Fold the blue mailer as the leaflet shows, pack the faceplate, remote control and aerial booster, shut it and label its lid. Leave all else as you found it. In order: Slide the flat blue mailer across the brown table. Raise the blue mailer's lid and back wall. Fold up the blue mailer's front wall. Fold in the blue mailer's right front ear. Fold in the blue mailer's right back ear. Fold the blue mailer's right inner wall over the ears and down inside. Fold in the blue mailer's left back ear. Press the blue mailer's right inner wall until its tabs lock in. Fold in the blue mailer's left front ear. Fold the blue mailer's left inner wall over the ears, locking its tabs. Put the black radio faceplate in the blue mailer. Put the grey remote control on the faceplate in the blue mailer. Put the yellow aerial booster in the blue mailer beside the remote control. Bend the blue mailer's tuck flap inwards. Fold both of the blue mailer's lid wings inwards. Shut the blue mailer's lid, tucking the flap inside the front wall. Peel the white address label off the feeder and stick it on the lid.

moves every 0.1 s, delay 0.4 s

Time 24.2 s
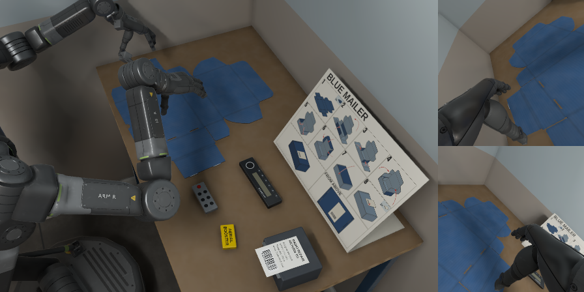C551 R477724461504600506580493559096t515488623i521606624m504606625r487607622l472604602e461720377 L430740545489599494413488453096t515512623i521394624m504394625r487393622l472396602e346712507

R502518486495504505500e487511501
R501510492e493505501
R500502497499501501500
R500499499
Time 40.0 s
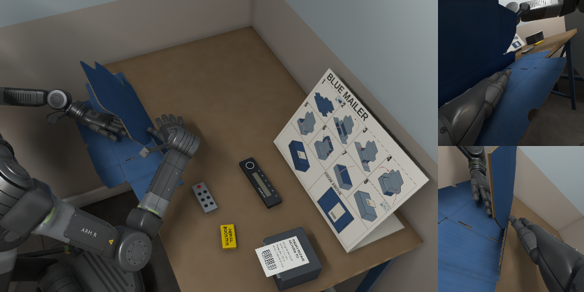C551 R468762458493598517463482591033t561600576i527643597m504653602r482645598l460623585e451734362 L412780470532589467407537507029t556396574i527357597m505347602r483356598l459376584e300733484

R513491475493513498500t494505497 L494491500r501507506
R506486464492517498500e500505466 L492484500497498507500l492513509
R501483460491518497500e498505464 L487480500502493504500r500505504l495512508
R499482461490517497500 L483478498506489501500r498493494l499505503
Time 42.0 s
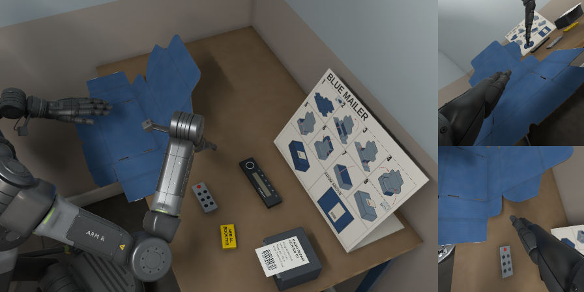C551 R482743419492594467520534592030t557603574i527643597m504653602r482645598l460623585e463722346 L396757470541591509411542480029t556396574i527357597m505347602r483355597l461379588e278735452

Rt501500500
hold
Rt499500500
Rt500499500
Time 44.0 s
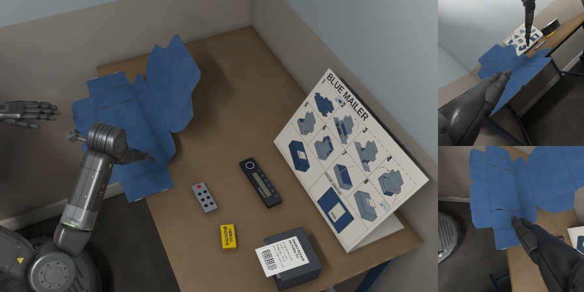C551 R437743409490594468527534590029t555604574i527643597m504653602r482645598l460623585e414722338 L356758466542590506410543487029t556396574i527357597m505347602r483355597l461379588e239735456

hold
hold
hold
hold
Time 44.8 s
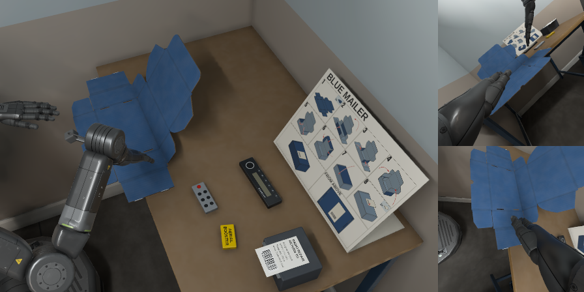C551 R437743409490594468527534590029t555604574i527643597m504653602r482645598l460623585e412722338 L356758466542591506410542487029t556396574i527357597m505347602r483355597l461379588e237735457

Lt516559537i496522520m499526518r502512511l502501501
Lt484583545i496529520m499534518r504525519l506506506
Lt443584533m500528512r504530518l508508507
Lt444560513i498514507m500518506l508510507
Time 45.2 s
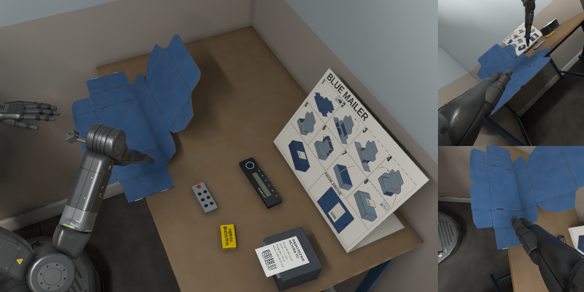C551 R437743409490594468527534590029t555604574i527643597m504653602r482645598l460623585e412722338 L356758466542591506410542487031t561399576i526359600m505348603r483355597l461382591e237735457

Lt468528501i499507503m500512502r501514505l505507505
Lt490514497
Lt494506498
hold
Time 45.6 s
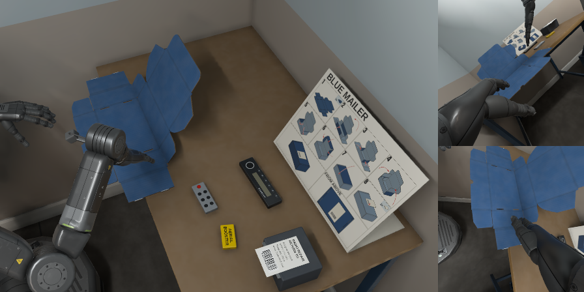C551 R437743409490594468527534590029t555604574i527643597m504653602r482645598l460623585e412722338 L356758466542591506410542487089t539491626i522389622m504384624r487385619l468389598e237735457

Lt497501499
Rt509494503i499497504m500498501
Rt523470519i497490511m500490510r501495505l501499501
Rt516440537i495475521m500473518r502487512l503496505
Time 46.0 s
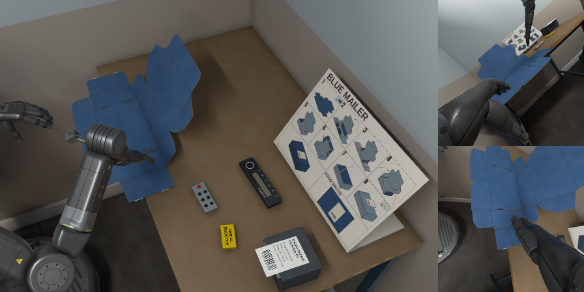C551 R437743409490594468527534590029t555604574i527643597m504653602r482645598l460623585e412722338 L356758466542591506410542487096t516512623i521394624m504394625r487393621l472395602e237735457

Rt484416546i496472520m500467517r504477518l507489512
Rt445414532i497474515m500470512r504475516l509488512
Rt445441513m500479505r502483509l508487511
Rt468469499m500488503r501485506
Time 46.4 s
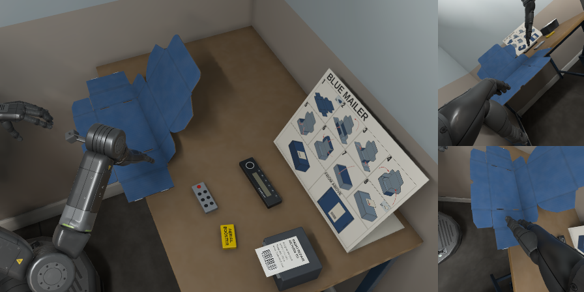C551 R437743409490594468527534590045t576576592i524632609m504641613r483639603l461622587e412722338 L356758466542591506410542487096t515512623i521394624m504394625r487393621l472395602e237735457

Rt489488497l502495504
Rt494496498
hold
Rr500499500
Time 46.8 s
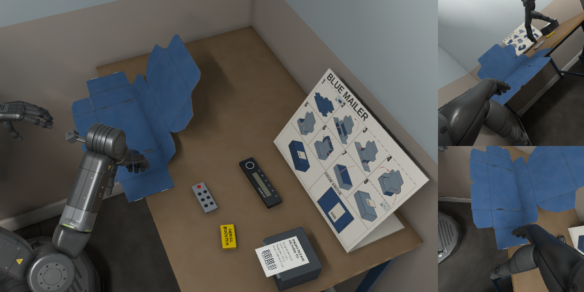C551 R437743409490594468527534590096t524495625i521607624m504609625r487615619l470608600e412722338 L356758466542591506410542487096t515512623i521394624m504394625r487393621l472395602e237735457

hold
hold
hold
hold
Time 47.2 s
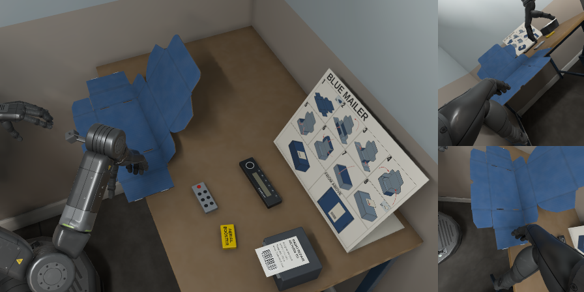C551 R437743409490594468527534590096t516488623i521606624m504606625r487607622l472605602e412722338 L356758466542591506410542487096t515512623i521394624m504394625r487393621l472395602e237735457

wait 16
R500500508501498500500t499502501i500497501m500497500r500497500l500498501 L503499501500500499500t500498501i500503501m500503500r500503500l500502501
R501501517502496499500t499503502i500496502m500496500r500496500l500497502 L506499502500500497500t500497501i500504501m500504500r500504500l500503502
R501503529504494498500 L511499503501500495500t500497501
R502504537505493498500t500505501i500495501r500498500l500499500 L514499504501500494500t500495501i500504501m500503500r500503500l500501500
R501504541506492498500t500505501i499500500r500497500l500497501 L515499505501500493500t500494502m500501501r500503500l500503501
R502504541506492498500t500513503i500498501m500497501r500495500l500497502 L515499505501500493500t500488502i500506501m500503500r500505500l500504502
R501504541507492498500t500503500i500502499m500495500l500498501 L515499504501500493500t500497500i500504500m500505500
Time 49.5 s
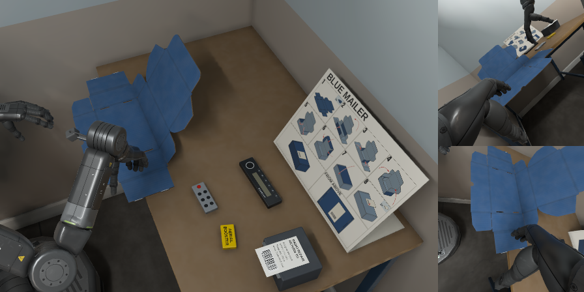C551 R437744413492595469524532592096t515490624i521604625m504603625r487603622l472603603e413722340 L358758466544590506411545487096t515510623i521397625m504397625r487397621l472397603e237735457

R501504540507492497500t500501499i501497499r500495500l500498501 L515499504501500493500t500493501i500503501m500502500r500504500l500501500
R500506540507491497500i500499499m500496499r500496500 L515499504501500493500t499504499i500499499m500502500l500501500
R499509541507491498500t500501499i500498499m500495500r500495500l500497501 L515499504501500493500t499499499i500502499m500505500r500506500l500502501
R497515542507491499500t500504500i500496500m500495500l500497501 L515500503501501493500t500501499m500505500
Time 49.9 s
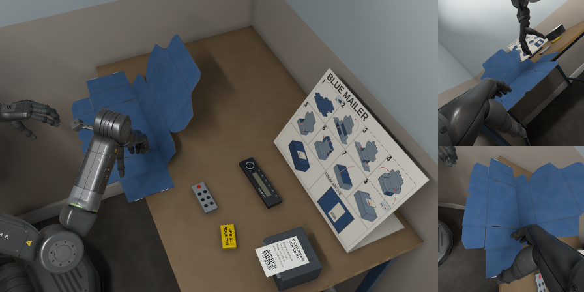C551 R438746432498597477513523596084t515500626i521598626m504600626r487598622l472598606e413723353 L365757468553584508417554488083t516500626i521404626m504401625r487402621l473404606e242738456

R494520542508490499500t500505500i500495500m500495500r500496500 L515501504500501493500t500498499i500504500m500505500r500506500l499502501
R491526542509489499500t500504500i500495500m500495500r500497500l500498501 L515500504500500493500t500496500i500506500m500505500
R489529540509490500500t500504500i500498500m500499500r500497500l500497501 L515500503501500493500t500496500i500506500m500505500r500505500l500504501
R490530532507492500500t501516500i500492501m500495500r500498500 L515500503501500493500t500495500i500505500m500505500
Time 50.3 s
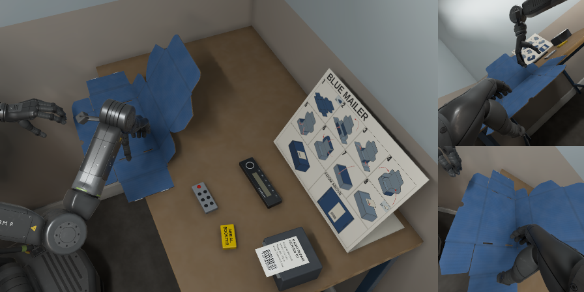C551 R438749447502599485503515599081t515499624i521596625m504595625r488593622l472594607e412723361 L370757470560579509421561489080t515500625i521405625m504405625r487407621l473408608e245740456

R492527523505494500500t500502500i500499500m500499500 L515501504501500493500t500496500i500506500m500505500r500505500l500504500
R496524512503497500500t500511500i500493500m500495500 L516501504501500493500t500496500i500505500m500505500l500503500
R498520504t500493499i500501499m499500500l501499501 L515504503501500493500t500496500i500504500m500505500r500503500l500503500
R500515499501500500500t500494500 L513514502501500495500t500496500i500502500
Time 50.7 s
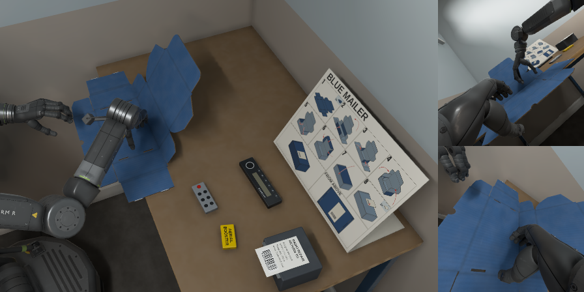C551 R434760464503600497489504599071t515505625i521591625m504590625r488590622l472591608e408725372 L377757471568573509428568490070t515497625i521411625m504411625r487412621l473411609e249742457

R500517497t500494500i500504500m500502500 L511525503500500497500t500499500m500501500
Rt500494500l500501500 L515528505t500492500i500506500m500502500
R501517496t500494500 L519522508t500498500i500501500m500501500
L521508508500500501500t500495500i500502500m500502500
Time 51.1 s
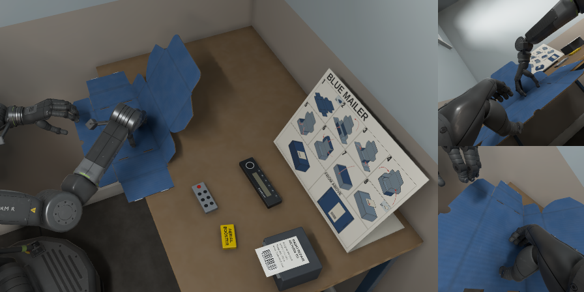C551 R432767470504600501485500599061t515510624i521585625m504587625r488589622l473590609e405726376 L383758473575566510435575491060t515492624i521417625m504417625r488417621l473415609e254744458

Rt501494500 L520493508500500502500t500502500i500497500m500499500
R501517494i500504500 L516479506500500506500m500499500
L512472504499500510500t500502500m500499500
Rt501494501i500505500 L514470504498500515500
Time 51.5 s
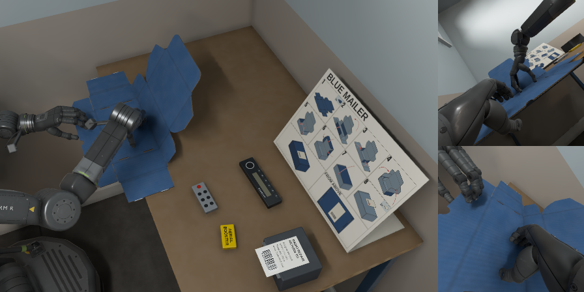C551 R432767470504600501485499599065t515507624i521586625m504588625r488589622l473590609e405726377 L389768475576564510436577491052t515487625i521420625m504418625r488417621l473416609e260746460

L519473506498500518500t499496500
Ri500505500 L523476508497500520500t499494500
Rt501493500 L525482508497500521500t499493500
L529486509498500521500t499492500
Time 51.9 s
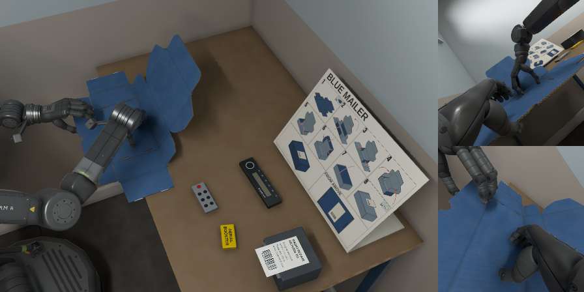C551 R432767471504600501485499599065t515507624i521586625m504588625r488589622l473590609e405726377 L394760477569572509429570490059t516493624i521418625m504418625r488417621l473416609e266746463

Rt501499500i500499500m500499500 L532490511498500521500t499491500
Rt501505500i500496500m500498500 L534496513497498520500t499489499
Rt501510500i500494500m500497500 L536501514497497518500t498488499
Rt501509500 L535508513498498513500t498488499
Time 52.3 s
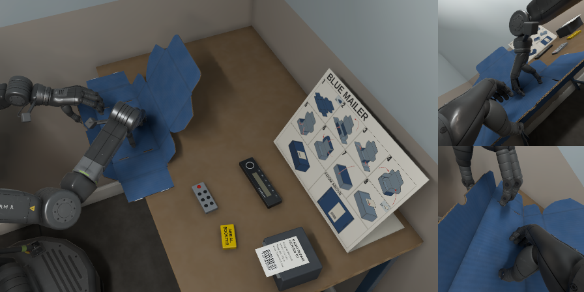C551 R432767471504600501485500599067t515506625i521589625m504588625r488589622l473590609e405725378 L401753480547588506413547488060t516494624i521418625m504418625r488417621l473416609e281745471

Rt501506500i500495500m500499500 L531511512499499509500i500499500m500499500r500499500l500499500e534480513
Rt500504500i500497500 L519509510500498507500e520484513
Rt500502500 L505503509500497506500t500493500i500497500m500497500r500497500l500497500
Rt500501500i500498500 L493500508498495509500t500496500i500497500m500497500l500499500
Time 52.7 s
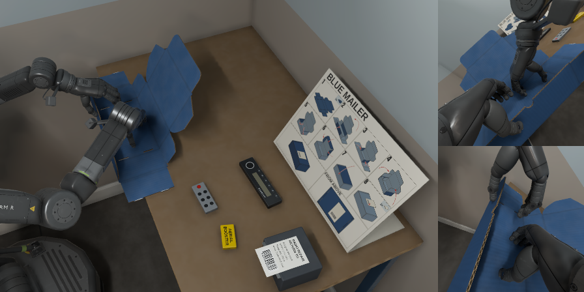C551 R432767470504600501485500599066t515507624i521589625m504587625r488589622l473590609e405726378 L413752485522597503404523484058t515491624i521418625m504418625r488417621l473416609e304739478

Rm500501500 L487499510497494512500t499497500i500499500m500499500r500499500l500499500
Rt500500501i500499500 L486501511497493513500t499503501i500496500m500496500r500496500l500497500
L487504511497494513500t499501500i500499500m500499500r500499500l500499500
L489505509496496511500t499507500i500495500m500494500r500495500l501497499
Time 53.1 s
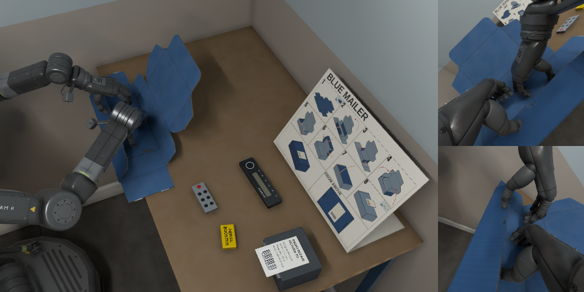C551 R432767470504600501485500599065t515508624i521588625m504587625r488589622l473590609e405726377 L417754489510599502403510480056t515486624i521415625m504415625r487415621l472413609e314733483

Rt500499500 L492505508496498509500t499503500i500499500m500499500r500499500l500499500
L495505506495501506500t499508500i500494500m500494500r500494500l500495499
L497504503495503504500t499503500i500498500m500499500r500498500l500498499
L498503502495504503500t499508500i500493500m500494500r500494500l500494498
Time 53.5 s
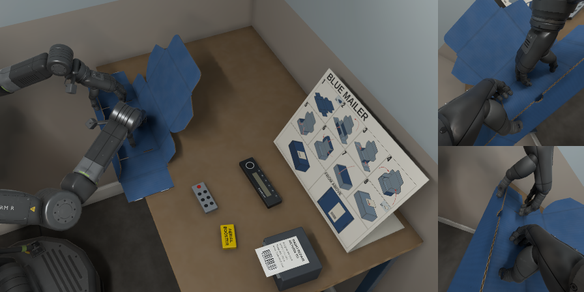C551 R432767470504600500485500599065t515508624i521588625m504587625r488589622l473590609e405726377 L410754492494600497404493472063t515491624i521413625m504412625r487412621l473411609e317730485

L498504502495504503500t499505500i500497500m500497500r500497500l500496498
L498504502495504503500t499509499i500493500m500492500r500493500l500493497
Ri500500501 L498504502495503503500t499505500i500497500m500496500r500496500l499494498
L499503502495503502500t500507498i500496500m500493499r500493500l499493497
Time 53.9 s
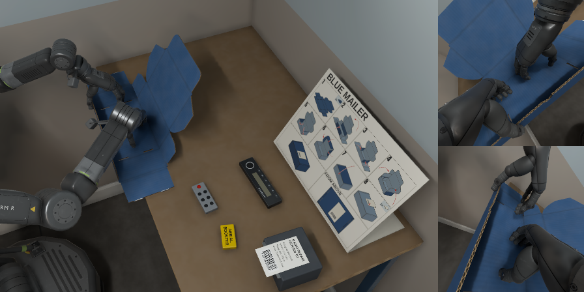C551 R432767470504600501485500599065t515507624i521588625m504587625r488589622l473590609e405726377 L408755493487599491404485475077t515500624i521408625m504408625r487407621l473409608e317728486

L499503501495504502500t500503499i500497500m500497500r500496500l499495497
L498505501495504503500t500505498i500495499m500494500r500494500l500495497
L498506501495504503500t500501499i500498500m500498500r500499500l500498499
L497510500t500502499i500497499m500497500r500497500l499495497
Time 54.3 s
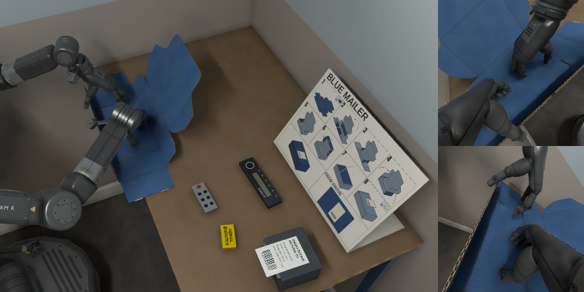C551 R432767470504600501485499599065t515507624i521588625m504587625r488589622l473590609e405726377 L406757494483597485404480480093t514510624i521402625m504402625r487401622l473403606e318728487

L495514498498501501500l499496498
L495518498t499498500
L498519499t498495501
L500517500t498494502
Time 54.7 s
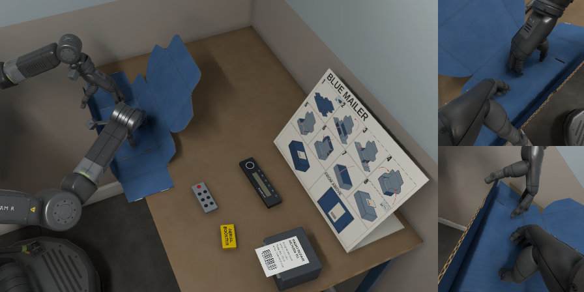C551 R432767470504600502485499599065t515507624i521587626m504587625r488589622l473590609e405726377 L405758494479596480404476487096t516514622i521397625m504396625r487396622l473400604e319727488

L498517500t498493502
L498517499t499493502m499496501
hold
Lm499495501
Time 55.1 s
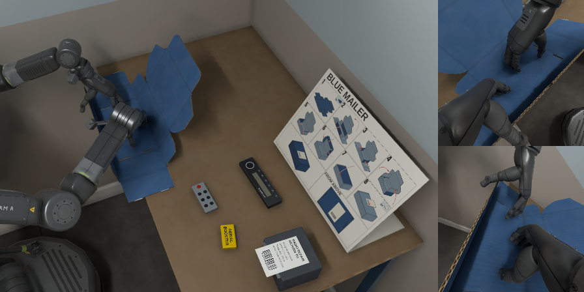C551 R432767470504600502485499599065t515508624i521588626m504587625r488589622l473590609e405726377 L404763493480596479403477488096t516513621i521399626m504397625r487394622l472396603e317728487

Lm499494501
Lt500499500m499493501
Lt500499500m498492501
Lm498491501r500498499
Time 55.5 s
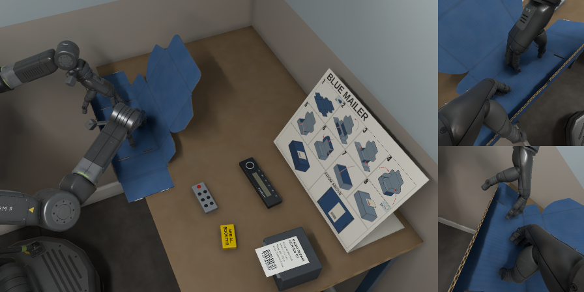C551 R432767470504600502485499599065t514508624i521588626m504587625r488589622l473590609e405726377 L404763493483597480403480487094t515508623i521399626m505398625r488395622l472396603e315729486

hold
Lm498489500
hold
Lm498488500r500501501
Lm497487500
Lm497486500
Lt501500500
Lm497485499
Lm497484499
Lm497483498
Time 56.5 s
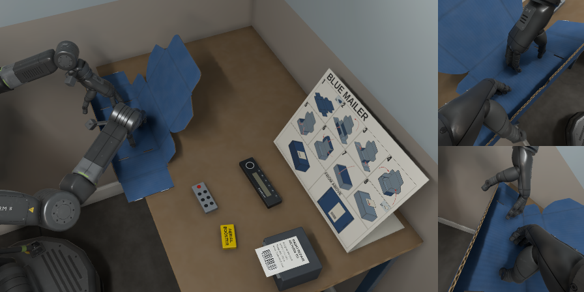C551 R432767470504600502485499599065t514508624i521588626m504587625r488589622l473590609e405726377 L404763493484597480403481487093t515507623i521399626m504398625r488394622l472396603e315729486

hold
Lm497482498
hold
Lt499500500m497481497
Lm497480497
hold
Lm497480496
L499516500t500499500m497479496
hold
Lm496479496
Lm496478496
R501512495499501501500t501498501
R501503493499503501500m500501500 Lm496478495
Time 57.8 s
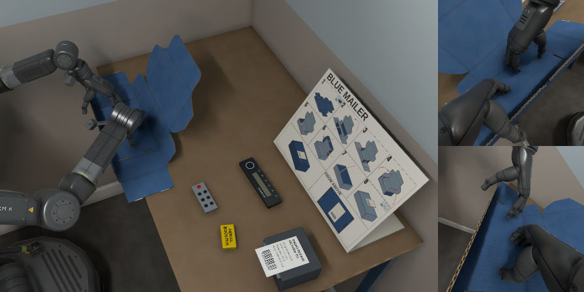C551 R432767470504600502485499599065t514508624i521588626m504587625r488589622l473590609e405726377 L404763493484597480403481487094t516507623i521399626m504397625r488394622l472396603e315730486

R501489492499507502500t501495501i501500500m500502501r500501500l500501500 Lm496477495
R501470492500510503500t501495500m500502500
R501456492501513502500t500497500i500501500m500502500r500502500l500502499 Lm496476495
R500455491500514502500
R499465488500515503500m499500500r500501500l500501500 Lm496475495
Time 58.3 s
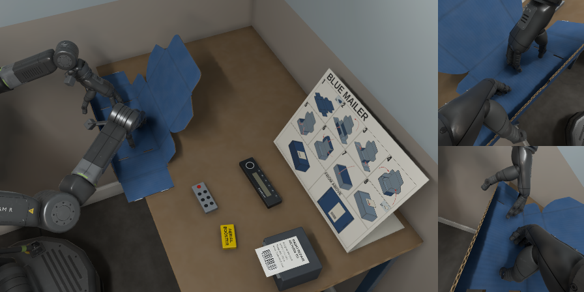C551 R432767469504600500488500599066t514507625i521589626m504588625r488589622l473590609e405726377 L404763493484597480403481488094t516507623i521399626m504398625r488394622l472396603e315730486

R499476485500516504500m500499500r500499500l500499500 Lt499500500m496475494
R499487481501518505500t501501500r500498500l500498501
R498494478501519505500t501510500i500496500m500497500
R497496476501519505500t500503500i500497500r500498500l500498501 Lm495475494
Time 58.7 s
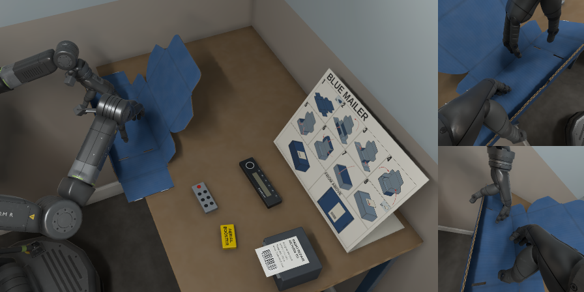C551 R431749464500600501509499600072t515503625i521590626m504590625r488591622l473592608e407726371 L404763493483597480403481487094t516507623i521399626m504397625r488394622l472396603e315730487

R497497477501519505500t500509500i500495500m500496500
R498497477502520505500t500499500i500499500m500498500r500498500l500498500
R497498477502520505500t500503500i500499500r500498500l500499500
R498500478501520504500t500498500m500499500r500497500l500499500
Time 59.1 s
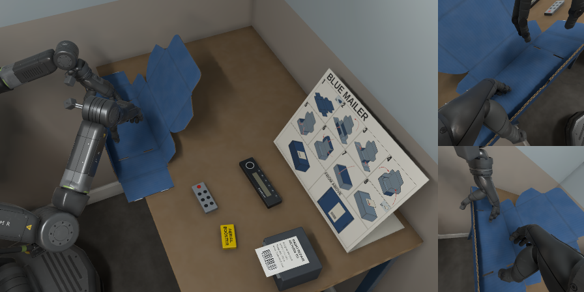C551 R429744456495600503531499595065t515508625i521588626m504588625r488589622l473591609e405729366 L404763493483597480403481487095t515508623i521399626m504397625r488394622l472396603e315730487

R499502479501520503500i500499500l500499500 Lm496475494
R500505481501520502500t500500499i500500499r500497500l500498500
R500507482501520502500t500507500i500497500m500498500
R500510483500520502500t500499500i500499500m500499500r500498500l500498500
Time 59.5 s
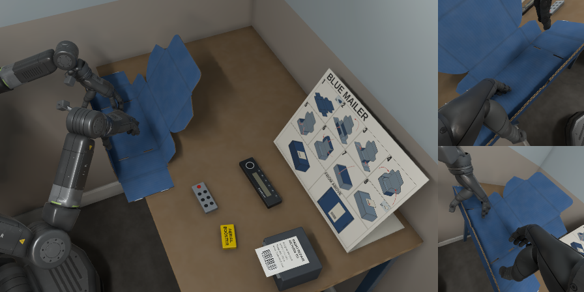C551 R427743446490599508556499583060t515511625i521585626m504586625r488587622l473588609e401734359 L404763493483597480403481487095t515508623i521399626m504397625r488394622l472396603e315730487

R500512483500519502500t500507500i500495500m500497500
R500521486500518501500t500498500i500499500m500498500 Lm496474494
R501535490500515501500 Lt500499500m496474493
R505543496500511501500
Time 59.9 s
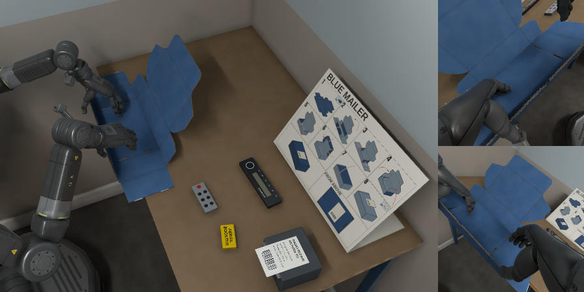C551 R426745437491599514580499560055t515513625i521583625m504584625r488584622l473586609e394740352 L404763493483597480403481487095t515508623i521399626m504397625r488394622l472396603e315730487

R512541502500506500500
R520529510 Lt500500501
R528515517 Lt500501500m496484496
R531504524500500500500 Lt500499501m497489498
